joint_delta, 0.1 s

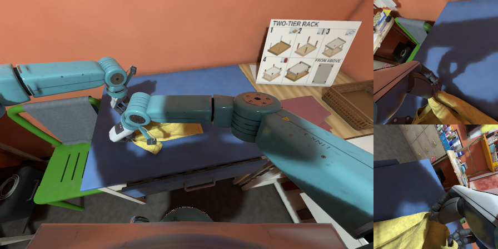R joints 81 -12 -93 72 69 -48 -26, 428 224 819, 32 3 -95, -27 96 -6, 0, tips 14 39 125, 21 47 125, 4 49 126. L joints 98 39 -106 86 80 -80 133, 553 239 820, -5 -42 -91, -11 -90 42, 0, tips 18 -51 120, 23 -57 126, 4 -51 123. Torso joints 245. Base. Head 0 55. Camera 166 0 1289, 57 0 -82, 0 -100 0

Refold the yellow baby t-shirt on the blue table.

R489488498473512502482500t506537481i497478488m501486492 L491505499498494510496500t501479488i496525488m500506497 B500500500
